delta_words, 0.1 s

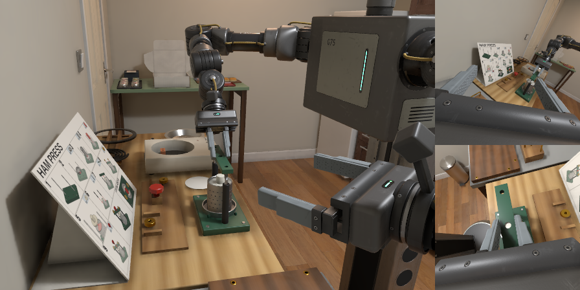R 14 337 862, 13 75 -65, -98 0 -20, 28. L 105 186 394, -70 7 71, 71 -9 70, 110. Camera 1364, 1 34 94, 100 -2 0

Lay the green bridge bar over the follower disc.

R right 1 down 4 away 1 tipaway 0 close 9 L right 0
